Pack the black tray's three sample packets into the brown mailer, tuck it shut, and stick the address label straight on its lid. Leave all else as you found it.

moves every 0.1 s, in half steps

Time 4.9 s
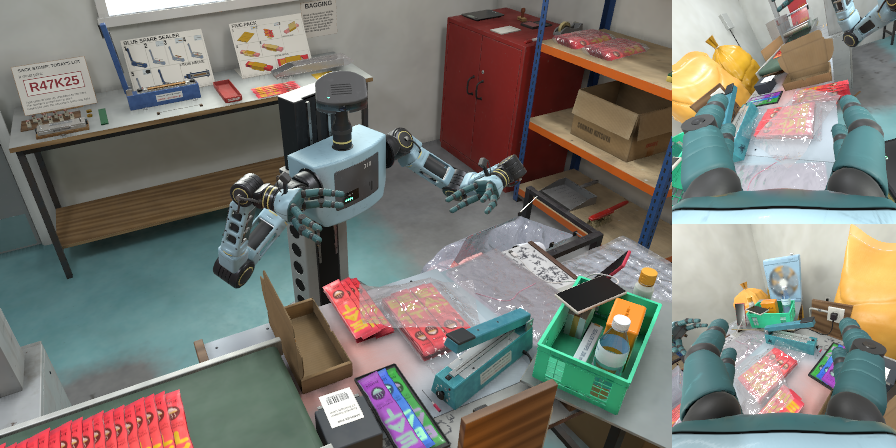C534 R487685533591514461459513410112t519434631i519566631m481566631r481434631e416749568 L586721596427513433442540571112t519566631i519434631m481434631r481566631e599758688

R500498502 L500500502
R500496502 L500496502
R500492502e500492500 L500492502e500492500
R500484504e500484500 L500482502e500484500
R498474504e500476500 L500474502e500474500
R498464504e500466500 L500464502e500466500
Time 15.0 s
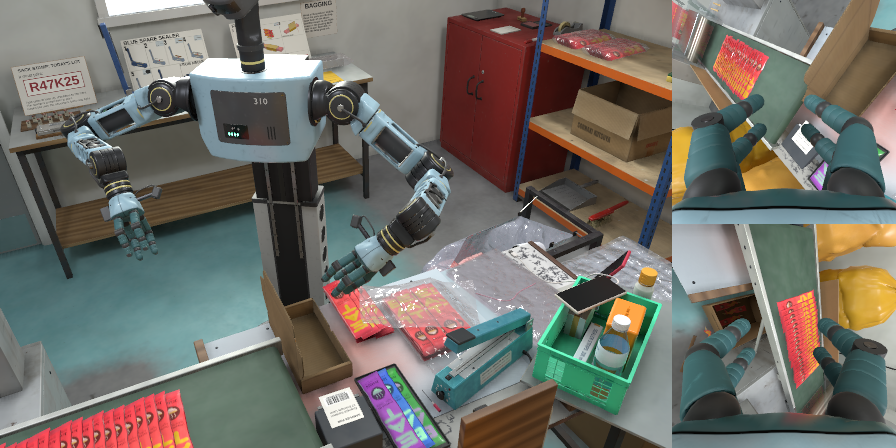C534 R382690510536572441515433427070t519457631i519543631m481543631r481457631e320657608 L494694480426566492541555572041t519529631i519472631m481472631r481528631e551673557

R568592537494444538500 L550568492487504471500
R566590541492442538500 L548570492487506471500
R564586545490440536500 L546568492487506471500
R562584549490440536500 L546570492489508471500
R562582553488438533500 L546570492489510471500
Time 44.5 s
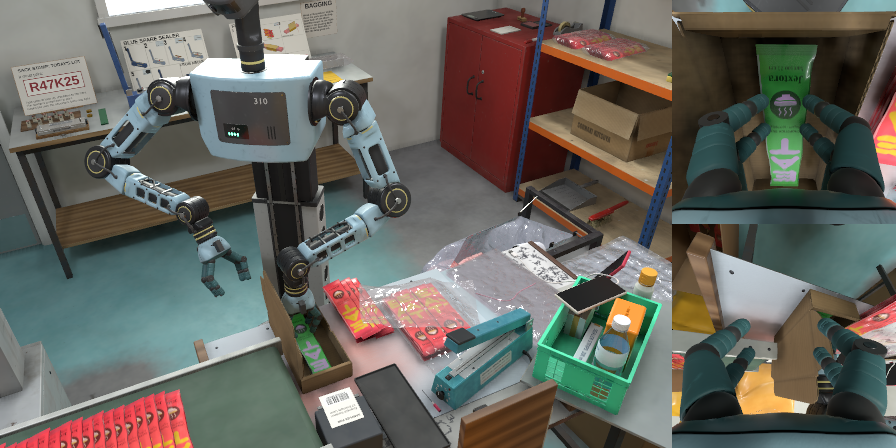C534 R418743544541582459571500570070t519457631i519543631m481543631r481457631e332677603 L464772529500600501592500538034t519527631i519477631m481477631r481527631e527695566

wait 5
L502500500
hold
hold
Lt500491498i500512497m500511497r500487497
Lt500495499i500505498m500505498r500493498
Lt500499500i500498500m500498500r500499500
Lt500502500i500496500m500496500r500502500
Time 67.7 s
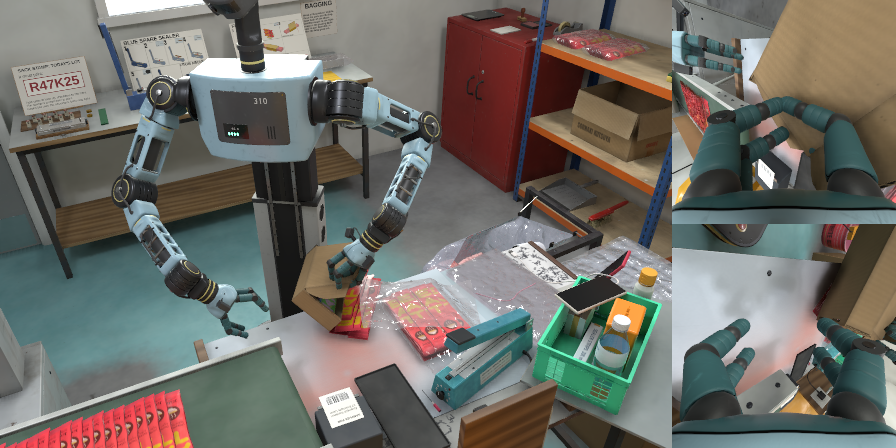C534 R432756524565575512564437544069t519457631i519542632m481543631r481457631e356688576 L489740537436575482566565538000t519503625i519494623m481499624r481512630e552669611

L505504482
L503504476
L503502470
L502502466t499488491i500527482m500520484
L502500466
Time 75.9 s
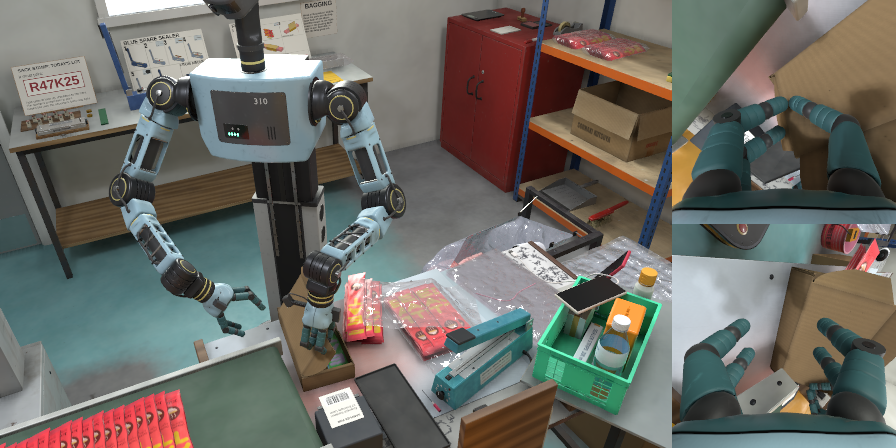C534 R431755524565575512564437543069t519457631i519542632m481543631r481457631e355688577 L478749488488598487529516594008t518515629i519492627m481490627r481513629e523695561

L508490504506454506500t500514503m500477506r500517503
L510490506506450506500t500510502m500488502r500514502
L514488507506448506500t500507502m500495501
L518484509506448506500t500504501r500501500
L518478511506450506500t500499500m500501500r500498500
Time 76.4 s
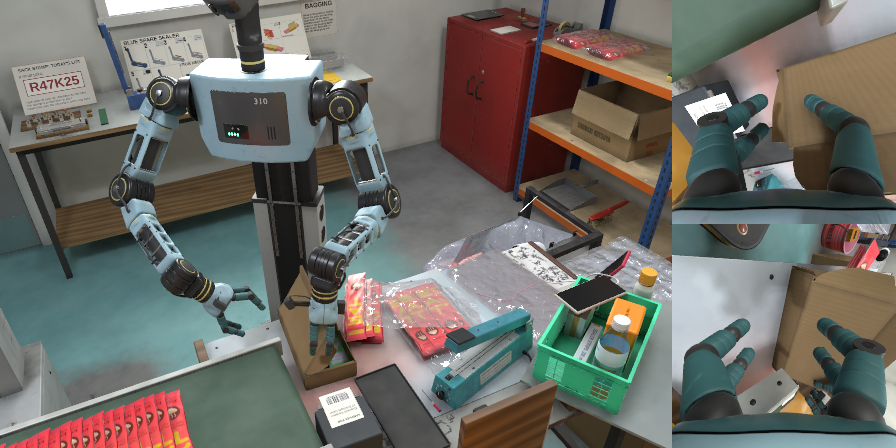C534 R431755524565575512564437543069t519457631i519542632m481543631r481457631e355688577 L480746489488598487493512599037t519529632i519476631m481474631r481528631e520697565

L517474513506456504500t500497499m500501500
L515466513504464504500r500498500
L513462513502474502500
L509454512
L506446510
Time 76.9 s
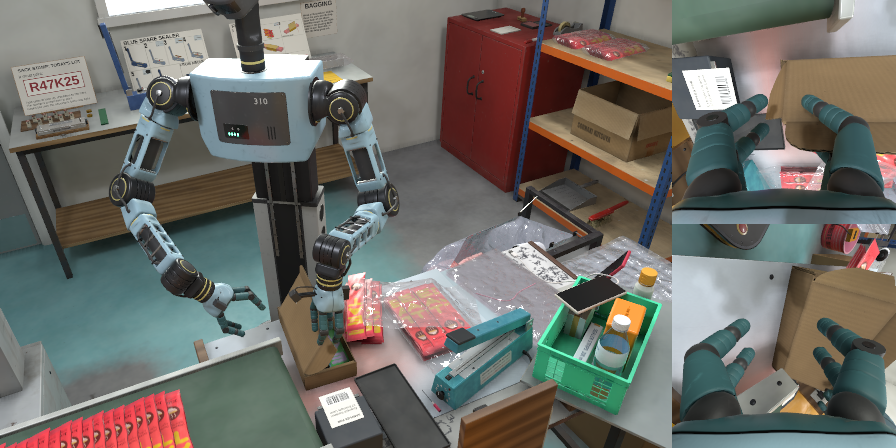C534 R431755524566575512564437543069t519457631i519542632m481543631r481457631e355688577 L483738491488598486472510595034t519526631i519475631m481475631r481526631e520698568

L504438508500502500500
L502432506500508500500
L502436506500518498500
L500446504498524496500
L500466502498522496500
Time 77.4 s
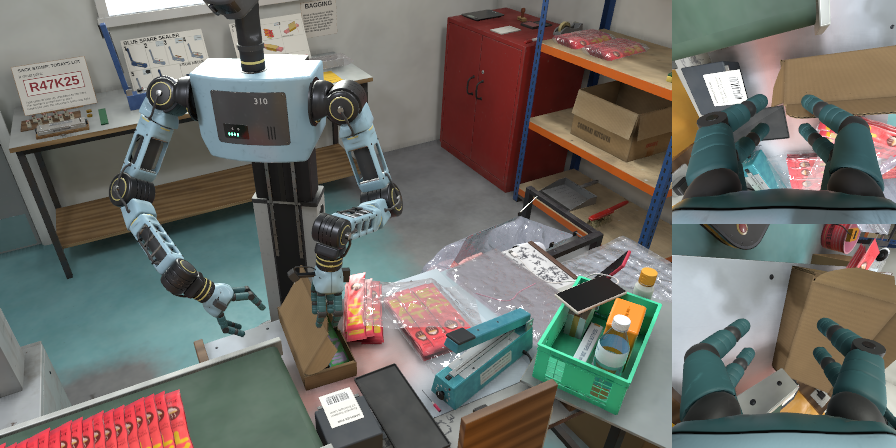C534 R431755524566575512564437543069t519457631i519542632m481543631r481457631e355688577 L483726492488598487481511598034t519526631i519475631m481475631r481526631e522696565

L500482502
hold
hold
hold
R512502503502500492500 L497498516500520498500t500495500i500505500m500505500r500494500
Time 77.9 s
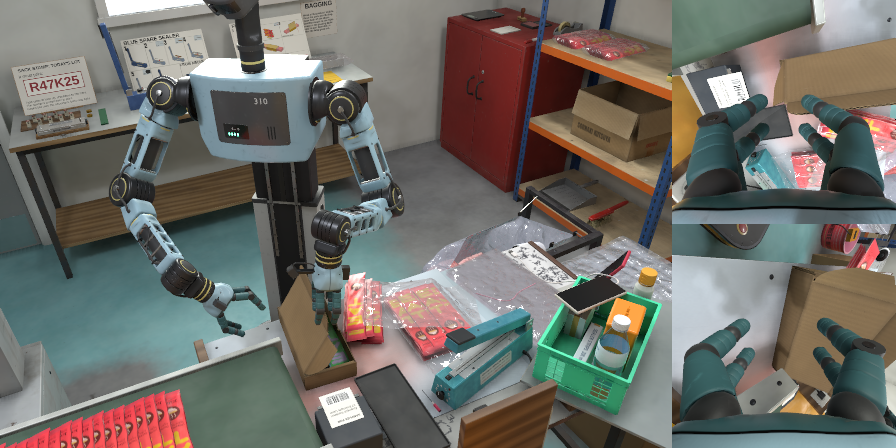C534 R431755524566574512564437543069t519457631i519542632m481543631r481457631e355688577 L483725492488598487486511598034t519525631i519475631m481475631r481525631e522696564

R524506505507500484500 L493496528498542496500
R534508508509502478500 L490494540498556494500t500495500i500505500m500505500r500494500
R538508508509502476500 L490494544498562494500i500505499m500505499r500495499
R540508508509500476500 L490494544498564494500t500488496i500518493m500519493r500481493
R540508508509500476500 L490494544498566494500t500496499i500507498m500507498r500493498
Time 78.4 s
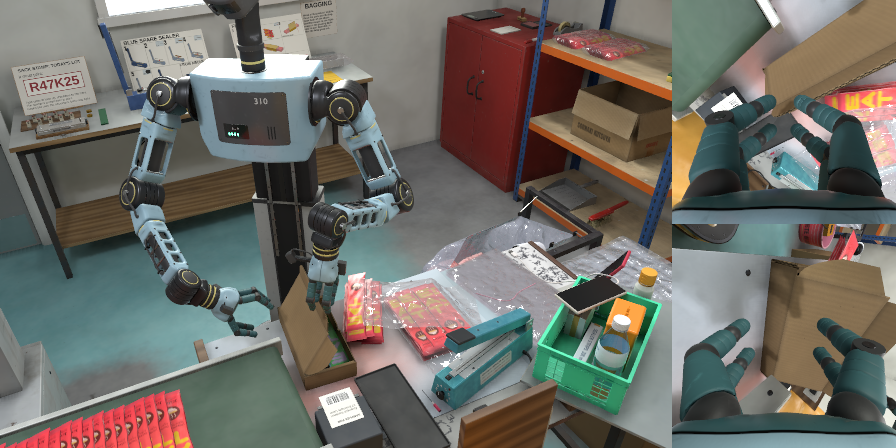C534 R439757525576562517553425539069t519457631i519542632m481543631r481457631e361690577 L481724500488599490526513596010t519515629i519488629m481488629r481512629e528694566

R540508506507500476500 L490494544498566494500t500489496i500515494m500515494r500484494
R538508506507502476500 L490494544498564494500t500505502i500492503m500492503r500509503
R538508508509502478500 L490494544500564494500t500505502
R538510508509502478500 L488494545500564494500i500489504
R536510508507500480500 L490494544500564494500
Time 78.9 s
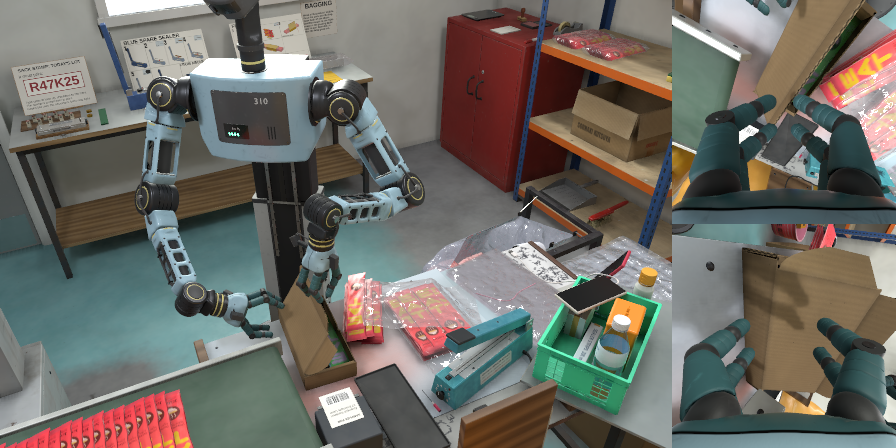C534 R447758526586548520540414533069t519457631i519542632m481543631r481457631e371693575 L479723509489599494568512573018t519518631i519484630m481484630r481517631e535690566

R532508508507500482500 L488496545498564494500
R526506507505500488500 L488502545498562494500
R520504507 L486510547498560494500
R514504507 L484524545500550496500
R512504507 L484536539500538496500
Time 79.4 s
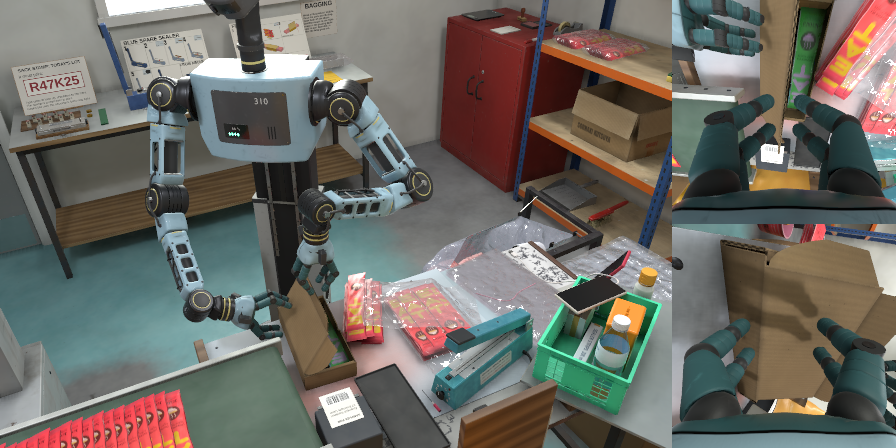C534 R452760528589541521534411531069t519457631i519542632m481543631r481457631e378693574 L477725518492600497592509538019t519518631i519482631m481483631r481518631e540687565

R512504505 L487542525500522498500
R512504505 L491542514
R510502504 L496536504
R508502504 L498526502
L498516502
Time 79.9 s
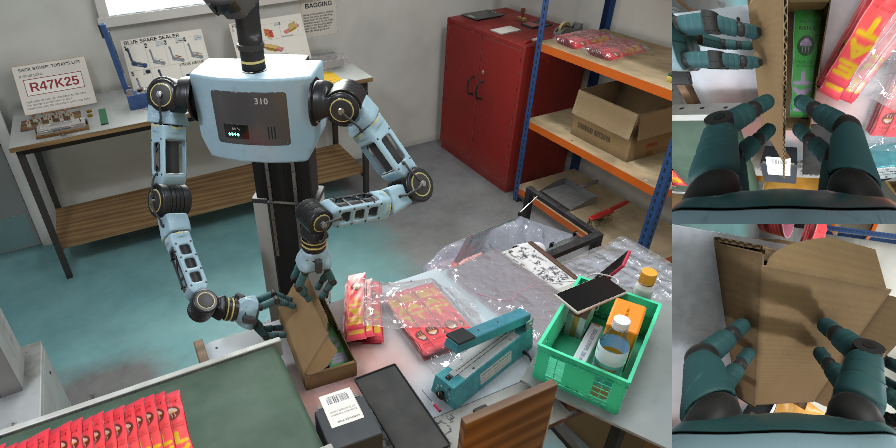C534 R454761528589541521534411531069t519457631i519542632m481543631r481457631e380693573 L475733520492600498594508532019t519518631i519482631m481483631r481518631e540687567

hold
hold
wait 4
R498498504
hold
hold
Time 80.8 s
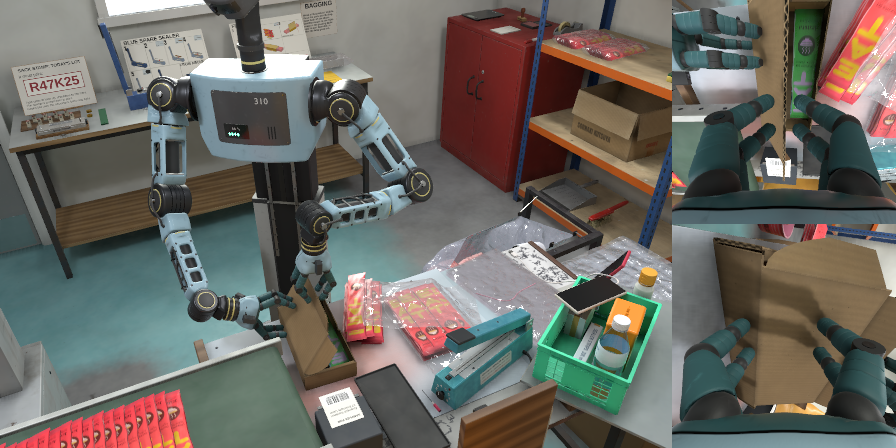C534 R454761528589541521534411531069t519457631i519542632m481543631r481457631e380693574 L475733520492600497594509532019t519518631i519482631m481483631r481518631e540687567

hold
Lt500495500i500504500m500504500r500495500
hold
Li500504500m500504500
Lt500495500i500504500m500504500r500495500
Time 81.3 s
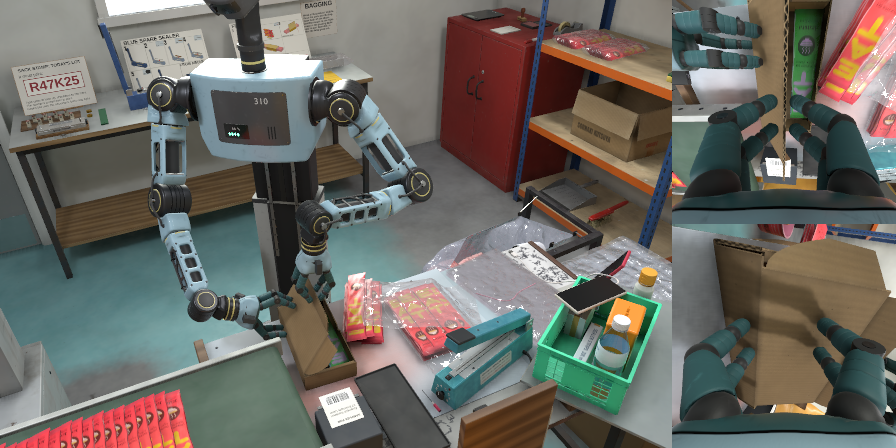C534 R454761528589541521534411531069t519457631i519542632m481543631r481457631e380693574 L475733520492600497594508532011t519513631i519486631m481486631r481514631e540687567

Lt500495500i500504500m500504500r500495500
Li500504500m500504500r500495500
Lt500495500i500504500m500504500r500495500
Lt500495500i500504500m500504500r500495500
Li500504500m500504500r500495500
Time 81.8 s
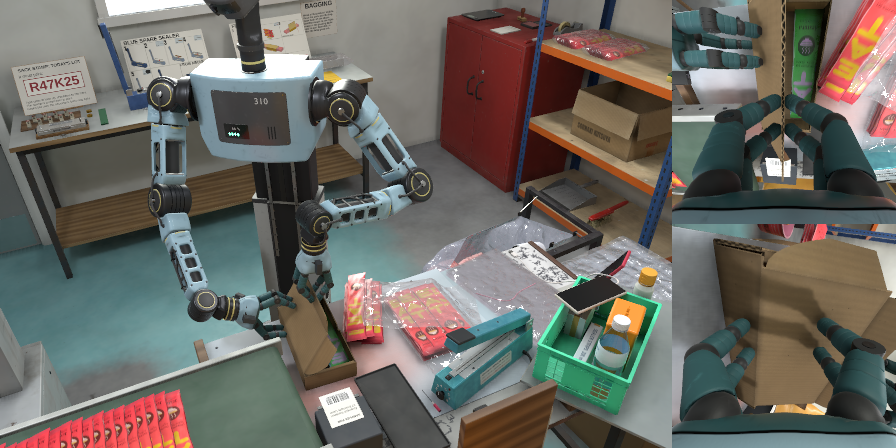C534 R454761528589541521534411531069t519457631i519542632m481543631r481457631e380693574 L475733520492600497594508532000t519507632i519490631m481491631r481507632e540687567

Lt500496498i500506497m500506497r500494497
Lt500487492i500521488m500521488r500480488
Lt500479486i500532478m500532478r500469478
Lt500477485i500535475m500535475r500466475
Li500534475m500534475r500467475
L500498504500500502500
L502498504498500510500
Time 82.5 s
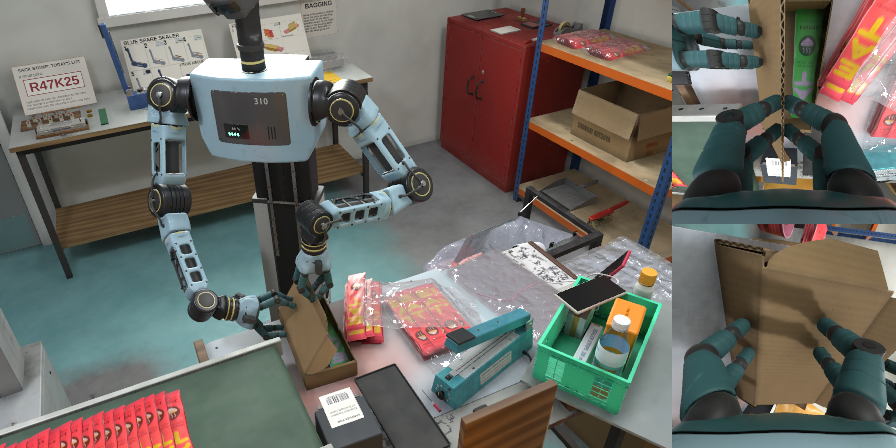C534 R454761528589541521534411531069t519457631i519542632m481543631r481457631e380693574 L475733520491600497594509532000t519505630i519492630m481493630r481505630e540687567

L506500504495500518500e525488531
L508500504491500524500
R500498502 L510500504491500526500
L510500504491500528500
L510502504491500528500
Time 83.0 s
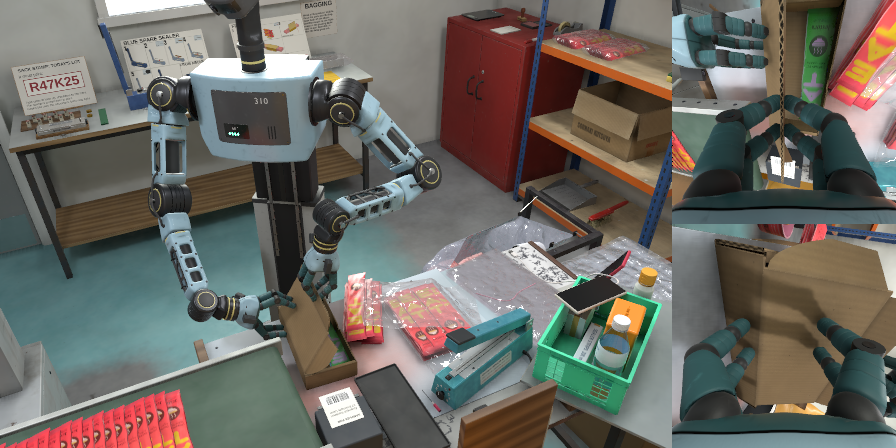C534 R454761528589541521534411531069t519457631i519542632m481543631r481457631e380693574 L477733521475596492591527531000t519505630i519492630m481493630r481505630e547684575

L508504506491500528500
L508504506491500528500
L508504506491500530500
L508502504489500529500
L508504504489500527500
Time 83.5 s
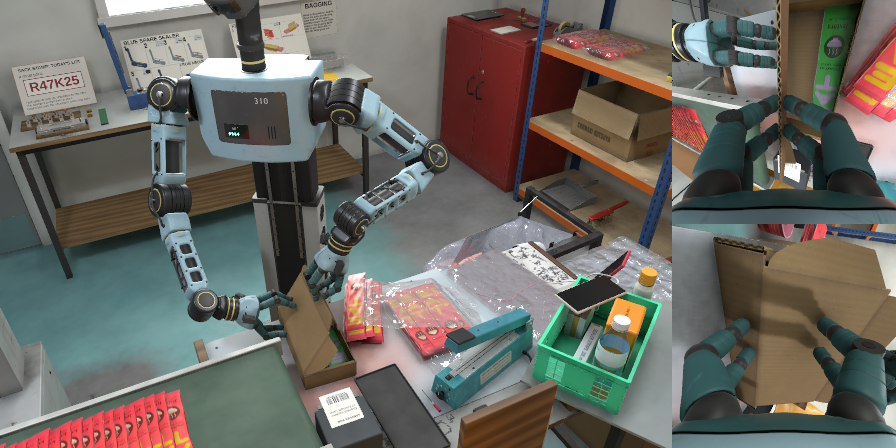C534 R454761528589541521534411531069t519457631i519542632m481543631r481457631e380693574 L478734521456588485584547528000t519505630i519492630m481492630r481505630e553677584

L508504504491500526500
L506502504493500518500
hold
hold
hold
Lt500479487m500535474r500468476
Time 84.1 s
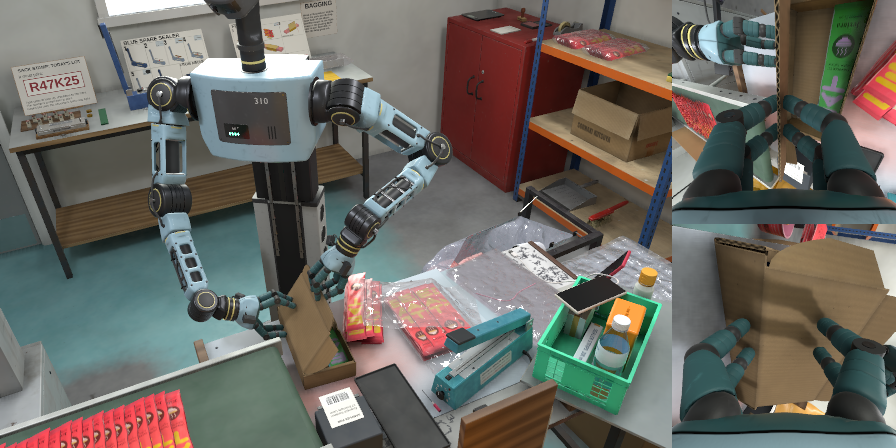C534 R454761528589541521534411531069t519457631i519542632m481543631r481457631e380693574 L479735522448583482579555526000t519505629i519492630m481492630r481505630e555674589

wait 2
L498504502498500510500
L496506502495500520500
L498508504491498528500
L502506504488498531500
L506506506488498533500e496496534
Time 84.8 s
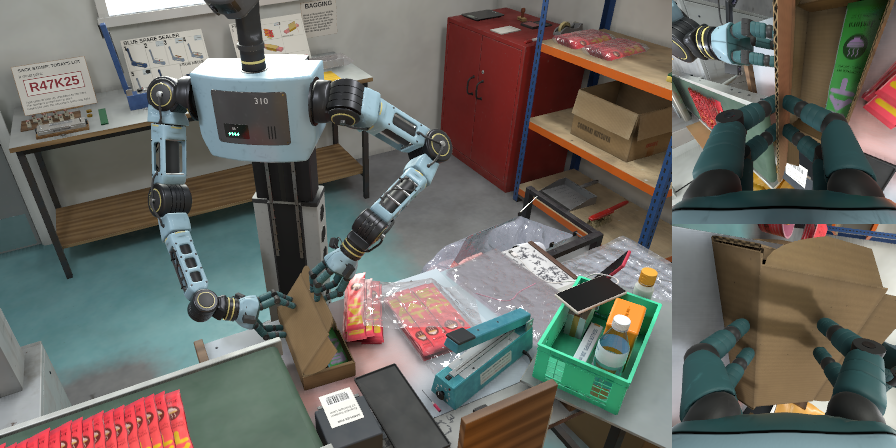C534 R454761528588541521534411531070t519457631i519542632m481543631r481456631e380693574 L478735522437575479571566524000t519504629i519492631m481492631r481504630e556673593

R500498502498500500500r500501500 L506508504488500533500t500480488i500535474r500469477
L506508504488500533500
L504506502488500533500
R500498502500500500500t500501499i500501499 L504506502488498533500
L502506502488498533500
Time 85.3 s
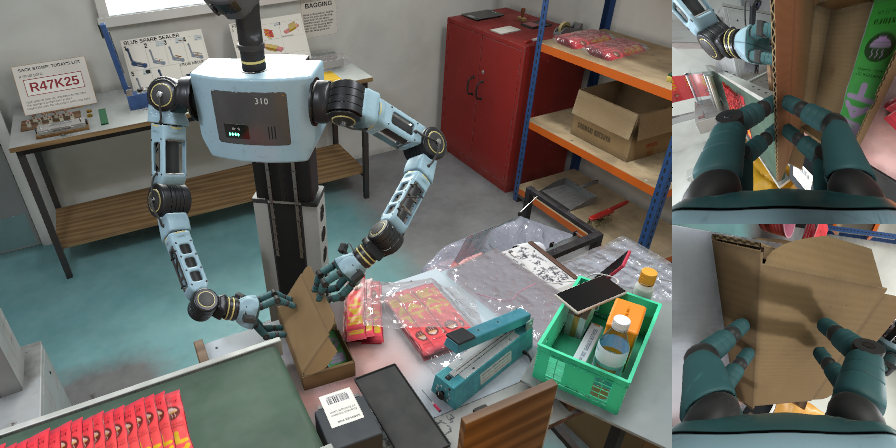C534 R454760528588542521534412531070t519457631i519543632m481543631r481456631e379694574 L480737522422557474554582518000t519504629i519492631m481492631r481504629e552675600

L502508504488498533500
L502508504488500533500
L502508502488500533500i500536473m500536473r500470479
Rr500502499 L500508502488500533500
Rt500500501 L500508502488500533500
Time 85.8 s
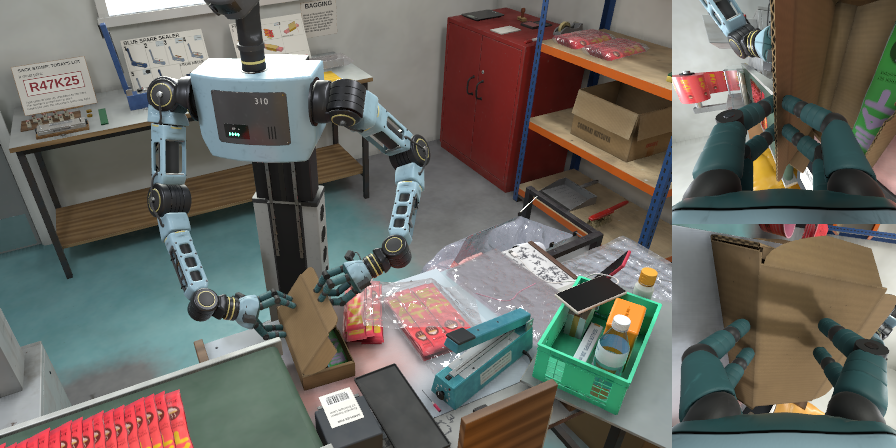C534 R454760528588542521535412531070t519457630i519543631m481543631r481456631e379694574 L481738522411534470533594511000t519504629i519492631m481491631r481504629e543683605

Rr500502500 L500506504488500533500
Rr500502500 L498504502491498524500
hold
hold
L498500502500500502500t500481490m500536472
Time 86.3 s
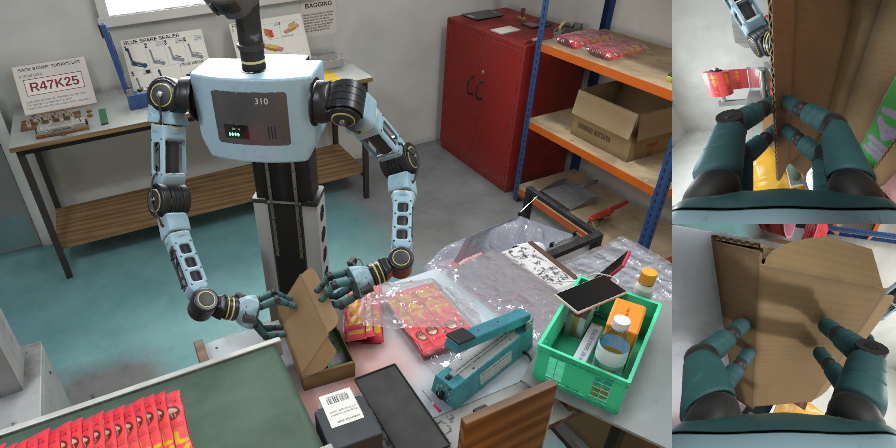C534 R454760528588542521535412531070t519457631i519543631m481543631r481457631e379694574 L481739522407519468518598506000t519504629i519491631m481491631r481504629e537687604

Rr500502501
hold
hold
L496502502495500512500
L496504502493502524500i500536471m500537471r500471479
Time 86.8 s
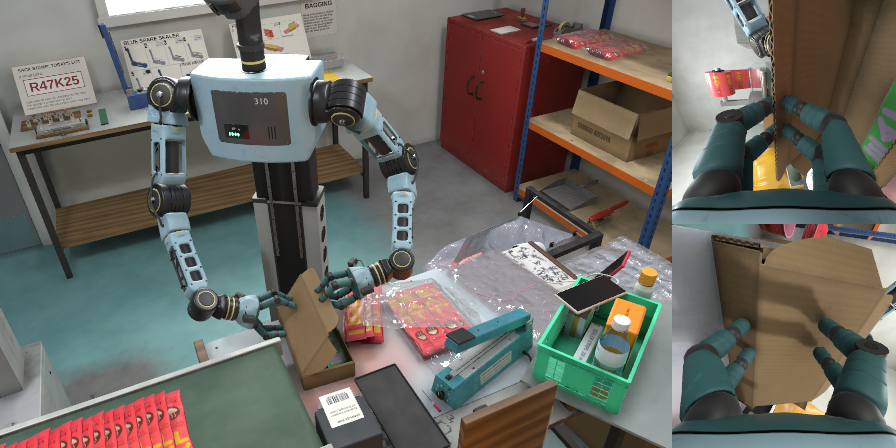C534 R454760528588542521535412531070t519457631i519543631m481543631r481457631e379694574 L481739522406516469515599505000t519504629i519491631m481491631r481504629e536688604

L496506502488502531500
Rr500501500 L496508502488500535500
L496508502488500533500
L496506504491500530500
hold
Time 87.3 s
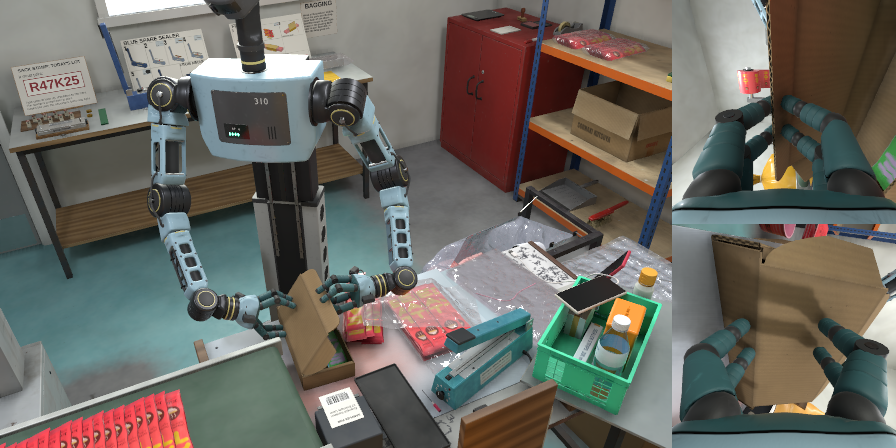C534 R454760528588542521535412531070t519457631i519543631m481543631r481457631e379694574 L481740522405493469493600498000t519504629i519491631m481491631r481504629e529694598

L496500502500500502500t500482490r500472480
L496494502505500482500
L496490502510500466500e540468534
Rt500500499 L496488502514500459500
L496488502516498455500
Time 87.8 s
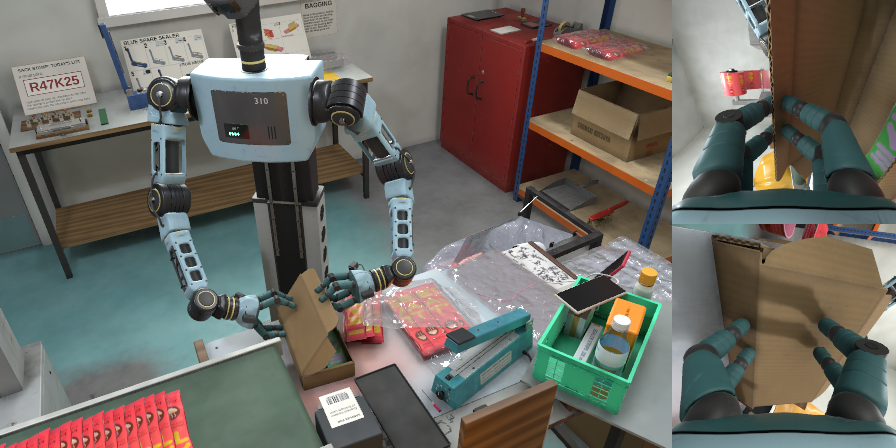C534 R454760528588542521535412531070t519457631i519543631m481543631r481457631e379693574 L481739522406511469511599504000t519504629i519491631m481491631r481504629e534690601

R500500502 L494490502516498453500t500483491m500537470r500472482
L494488502514500453500
L492488500514500453500i500537470
Rt500500501 L492490500516500453500m500538469r500472481
L492490500516500453500
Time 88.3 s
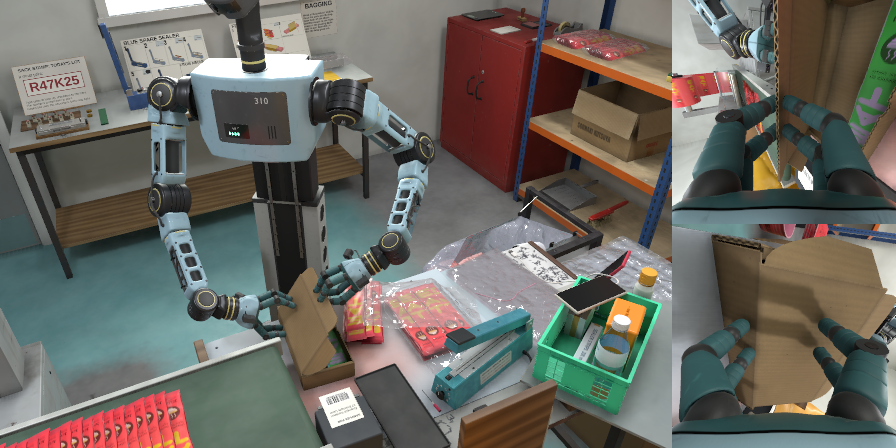C534 R454760528588542521535412531070t519457631i519543631m481543631r481457631e379693574 L480738522416547473544588515000t518504630i519492630m481492631r481504630e547680603

L492490500514500455500
L490490500514500457500e563442433
L490490500514500459500
L490490500512500461500
L494494500510500466500
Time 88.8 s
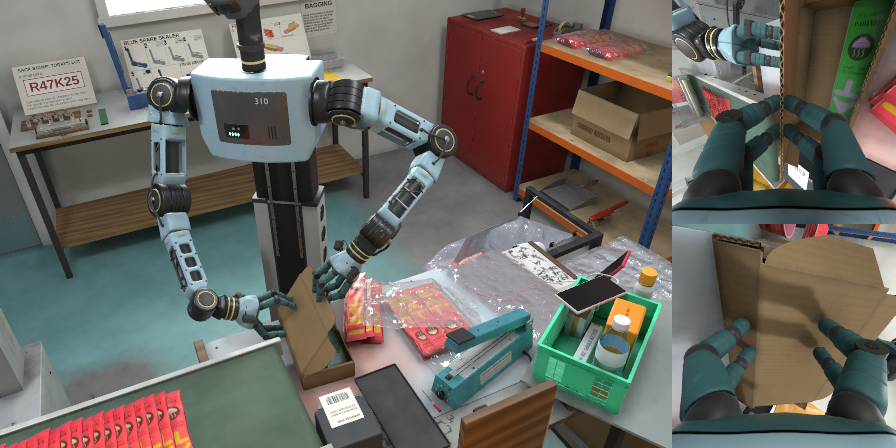C534 R454761528588542521535412531070t519457631i519543631m481543631r481457631e379694574 L479736522434572479568569523000t518505630i519493630m481493630r481505630e559669591

L496496500507500476500
Lt500481489i500535472m500536470r500470479
Rr500500499
Rr500499500
Rr500499500
Rr500500501
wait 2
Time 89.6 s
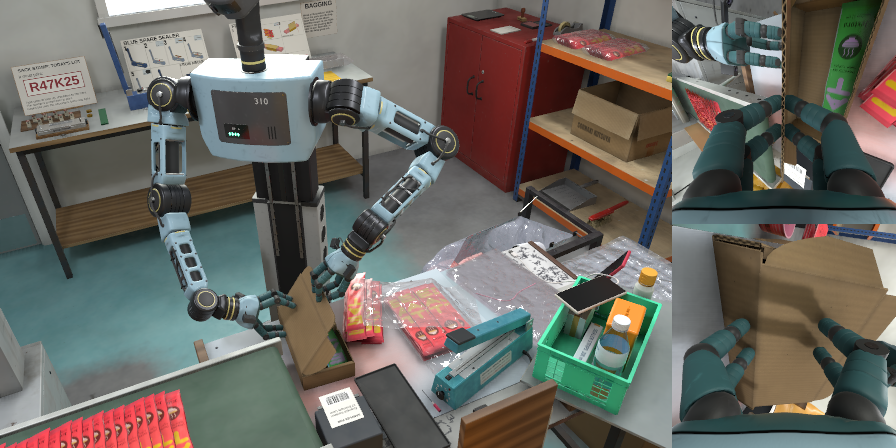C534 R454760528588542521535412531070t519457631i519543631m481543631r481457631e379694574 L479736522440577481574563524000t518505630i519493630m481493630r481505630e559669588

R472494495t500501500
R446490491498502502500
R430484507485504513500e410502538
R430482531473508527500 L498498502
R435480557464510536500 L494492502502498494500
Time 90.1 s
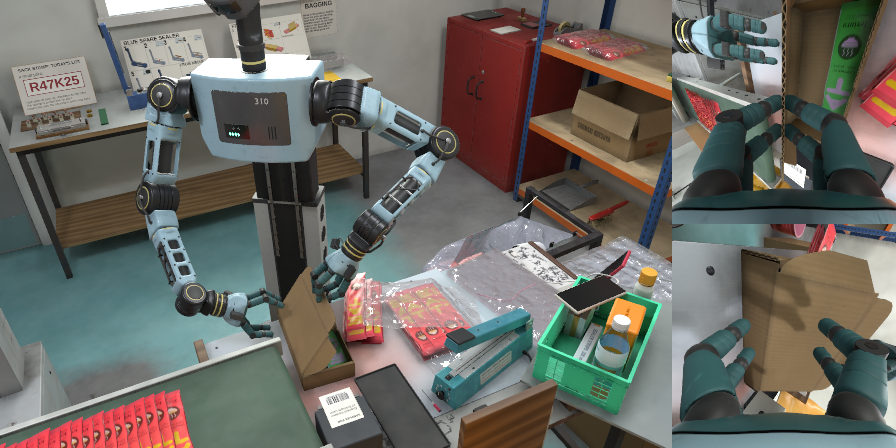C534 R445759528585550516542417536070t519457631i519543631m481543631r481457632e367694579 L479736522440577481573563524000t518505630i519493630m481493630r481505630e559669588

R441476571462510538500t500499500 L492484502505498488500
R446474574460510538500 L490478500505498486500
R454476574460510536500 L492478498507498484500
R469478571460510536500 L490478496507498482500
R483478569460510536500 L490478496507496480500
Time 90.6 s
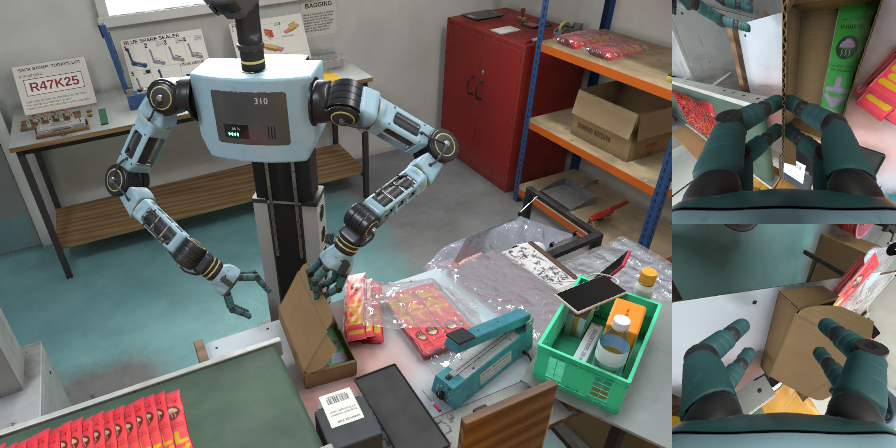C534 R433756542567574492566446552071t519457631i519543631m481543631r481457632e345688596 L478733521448584483579555528000t518505630i519493630m481493630r481505630e558670584

R501480564458512538500 L488478495509496476500
R515482559458512538500 L488480495511496475500
R529484553456512540500 L488480495513496473500
R536486550458514540500 L488482495513494473500
R534488542464512534500e570530581 L490484496511496475500i500534473m500535471r500469478
